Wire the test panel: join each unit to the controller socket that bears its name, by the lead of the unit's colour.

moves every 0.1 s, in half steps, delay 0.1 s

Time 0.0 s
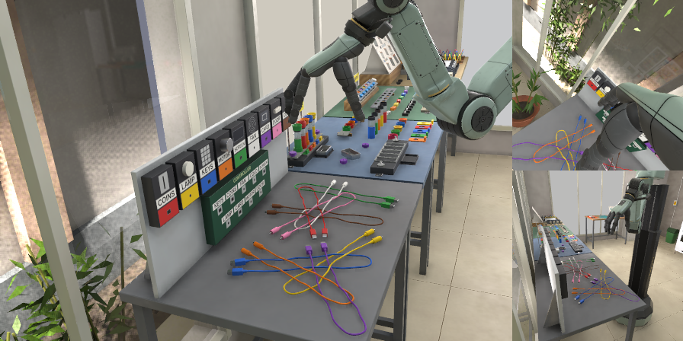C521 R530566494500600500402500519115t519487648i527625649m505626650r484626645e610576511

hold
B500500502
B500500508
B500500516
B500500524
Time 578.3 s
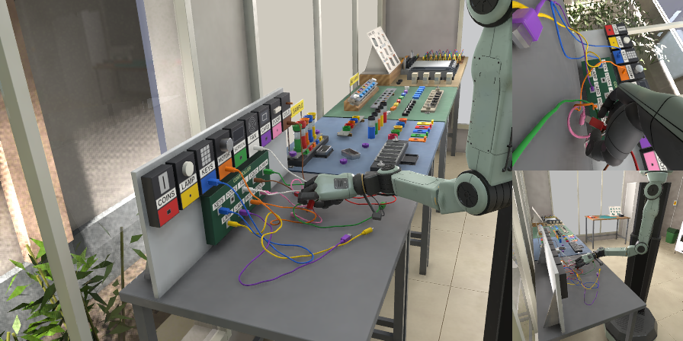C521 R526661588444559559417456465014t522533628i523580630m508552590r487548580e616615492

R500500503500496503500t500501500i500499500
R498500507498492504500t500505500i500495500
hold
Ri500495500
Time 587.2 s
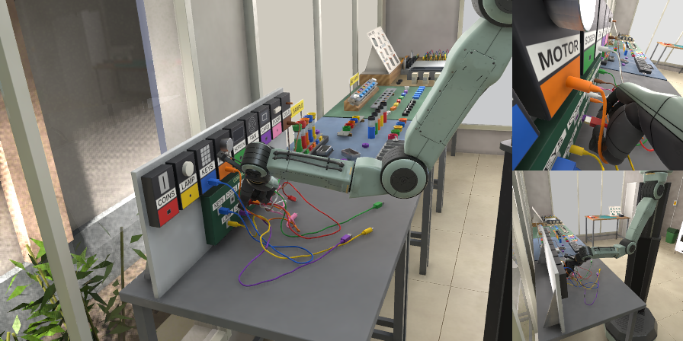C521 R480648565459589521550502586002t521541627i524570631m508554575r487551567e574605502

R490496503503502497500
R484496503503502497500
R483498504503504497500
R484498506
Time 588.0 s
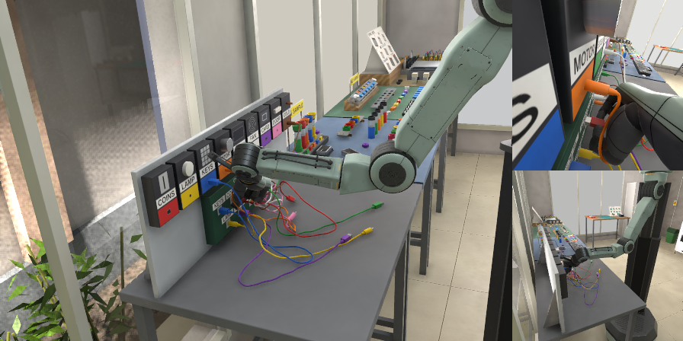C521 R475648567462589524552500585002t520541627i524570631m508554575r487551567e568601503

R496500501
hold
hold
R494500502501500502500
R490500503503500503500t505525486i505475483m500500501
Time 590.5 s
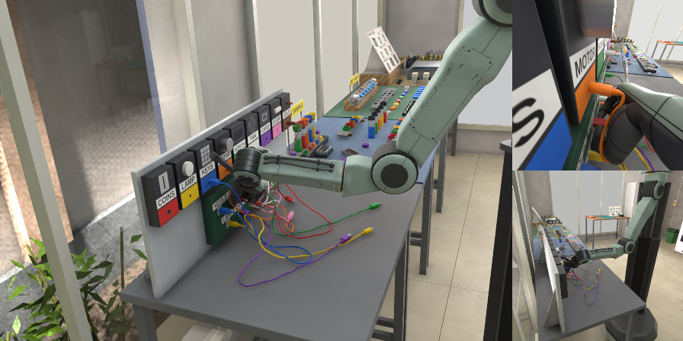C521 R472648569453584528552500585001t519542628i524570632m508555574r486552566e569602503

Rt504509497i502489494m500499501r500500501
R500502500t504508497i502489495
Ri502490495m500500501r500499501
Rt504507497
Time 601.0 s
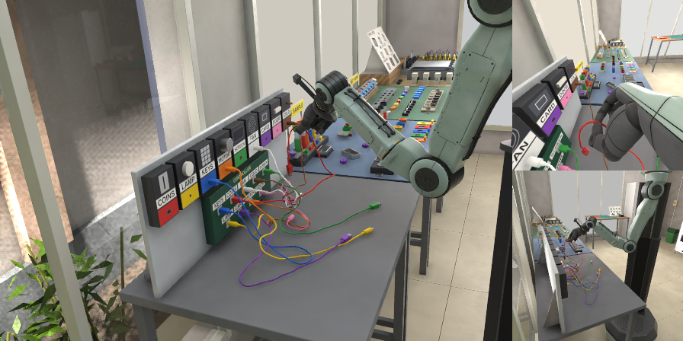C521 R526608608445577532555505583000t523545629i526563631m508554576r487551568e596611511

R536462484507494499500
R543472480
R552482478502498499500
R556494477500498497500
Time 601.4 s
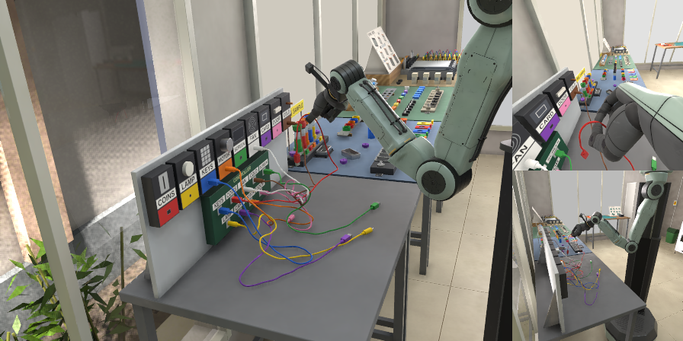C521 R534599604444576533551500586000t523545629i526563631m508554576r487551568e600612508

R559504477
R557512479497502497500
R552522481496502495500
R543534483496504493500
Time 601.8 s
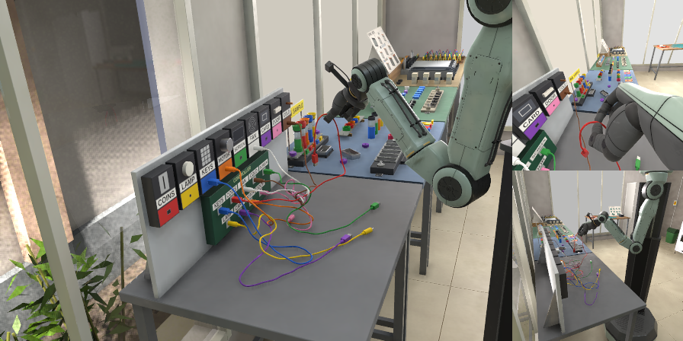C521 R547600599445577533551500586000t523545629i526563631m508554576r487551568e608614502

R537544488495506491500
R531544490494504489500
R525540492495504491500
R518532493496504493500
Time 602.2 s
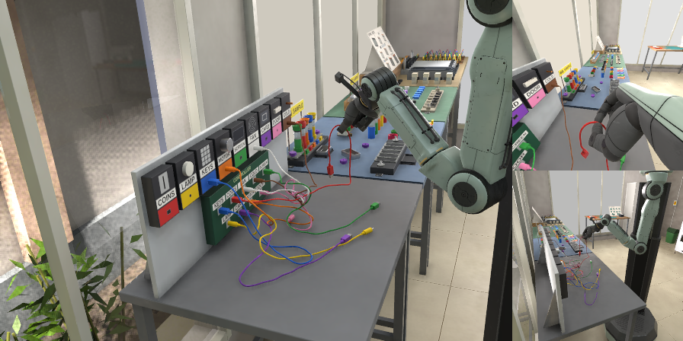C521 R557610596452582531553500584000t523545629i526563631m508554576r487551568e614615494

R512520495496502495500
R506512498497502497500
R503506500
hold
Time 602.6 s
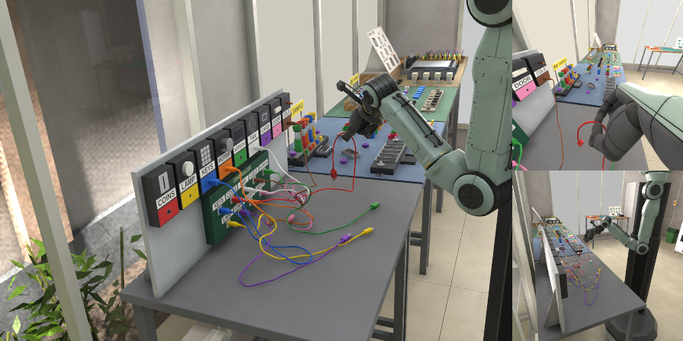C521 R559614595455584530555499583000t523545629i526563631m508554576r487551568e615615493

hold
hold
hold
hold
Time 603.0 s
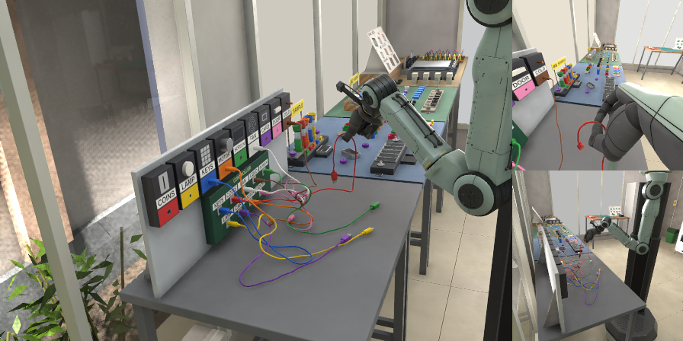C521 R559614595455584530555499583000t523545629i526563631m508554576r487551568e615615493

hold
hold
hold
hold
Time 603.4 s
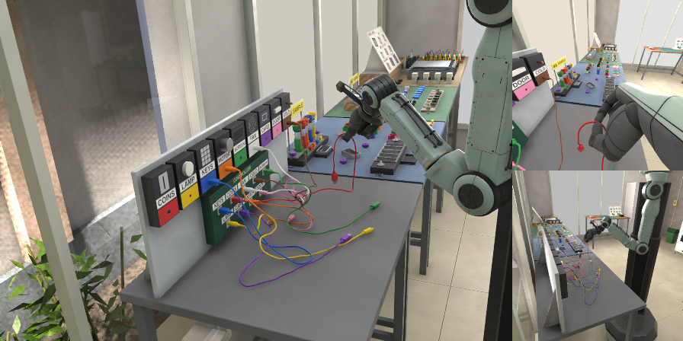C521 R559614595455584530555499583000t523545629i526563631m508554576r487551568e615615493

hold
hold
hold
hold
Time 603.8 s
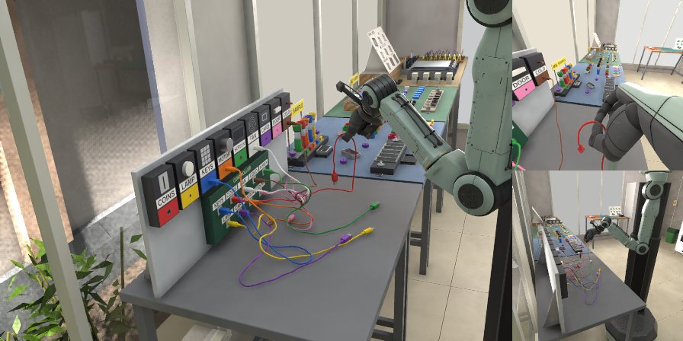C521 R559614595455584530555499583000t523545629i526563631m508554576r487551568e615615493

hold
R500502500500502500500
R501508502502504499500
R499514506502508496500
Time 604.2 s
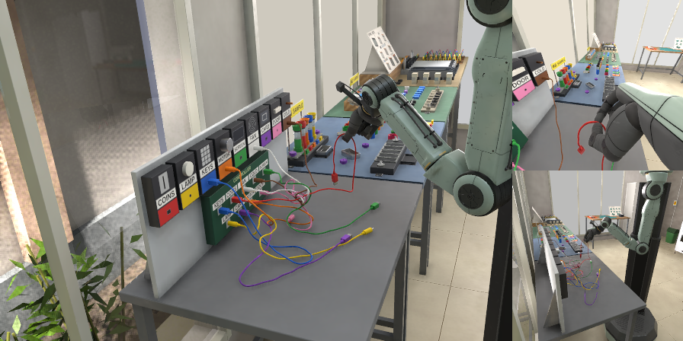C521 R559615595456584531557499583000t523545629i526563631m508554576r487551568e615615493

R498520507502512493500
R499524508504516489500
R499530511505518488500
R499534514504522486500
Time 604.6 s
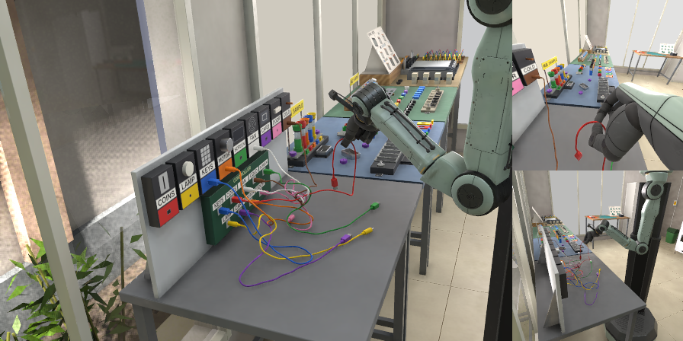C521 R559620598466586538565492575000t523545629i526563631m508554576r487551568e614615494

R499536514503524487500
R497536513503522487500
R499534511503520487500
R499526511501518489500
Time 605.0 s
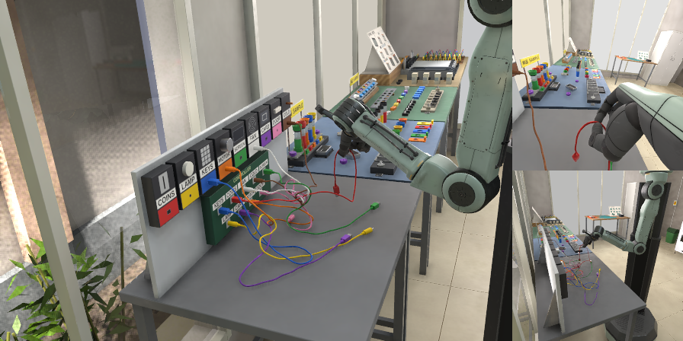C521 R560628601482587545576484563000t523545629i526563631m508554576r487551568e609614498

R499520508501514492500
R499514506501510494500
R501508502500506497500
R500502500
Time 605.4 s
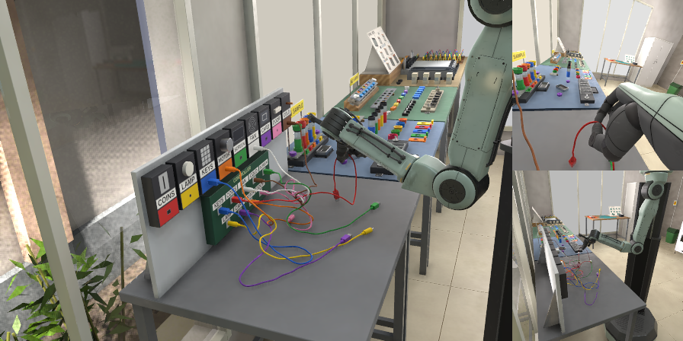C521 R560632602490588546580480556000t523545629i526563631m508554576r487551568e606614500

R500500500
hold
hold
R502500506500502497500
R503500510500506497500
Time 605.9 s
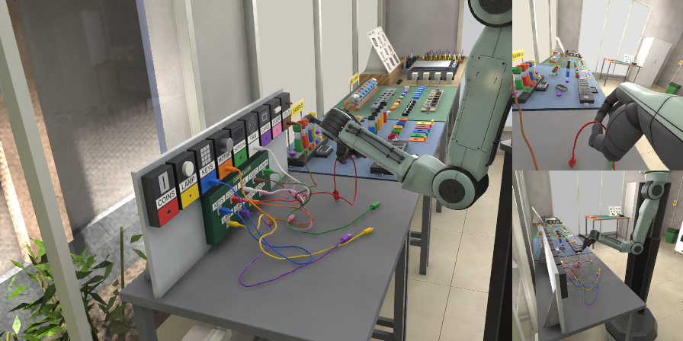C521 R560632602490588546580480556000t523545629i526563631m508554576r487551568e606614501

R504504515502508496500
R509508514503510495500
R509514505501512494500
R511520494499512493500
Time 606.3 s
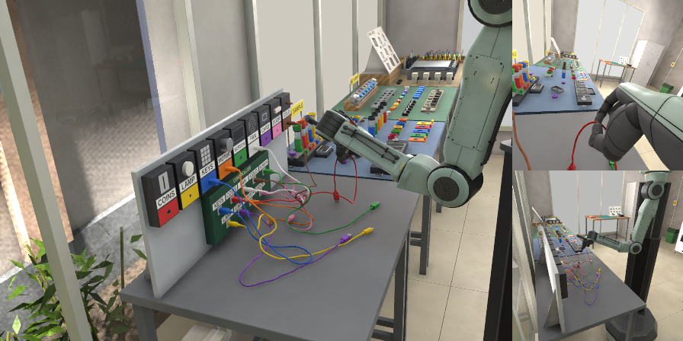C521 R562633605495588548583476551000t523545629i526563631m508554576r487551568e603613503

R510526481498510491500
R511530470495508491500
R510532465494506492500
R512532464493504495500
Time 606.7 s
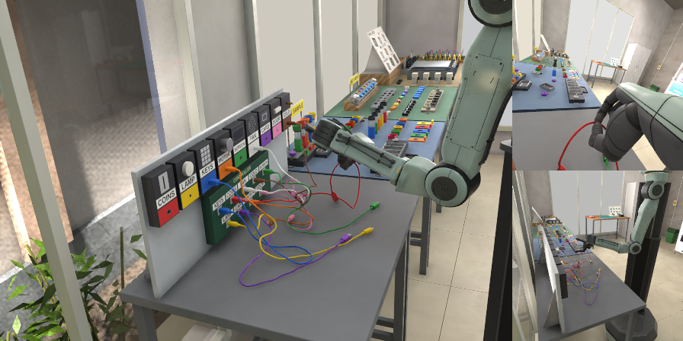C521 R565639601505589546585472545000t523545629i526563631m508554576r487551568e603613502

R510530465493504495500
R510530465491504495500
R512534467490504498500
R510536468487504500500
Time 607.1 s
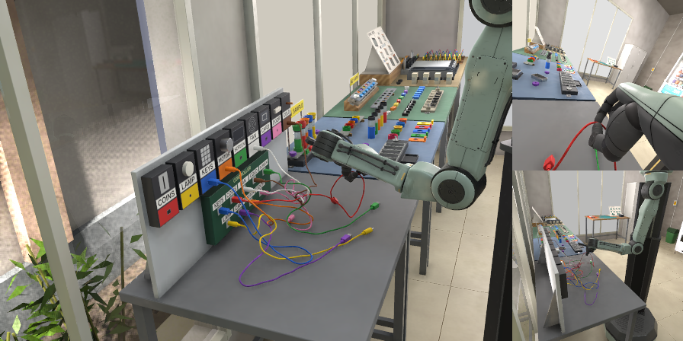C521 R567645594509590542585471544000t523545629i526563631m508554576r487551568e605614500

R509534470484504503500
R510534471485504504500
R511536473484502506500
R510538474481502508500
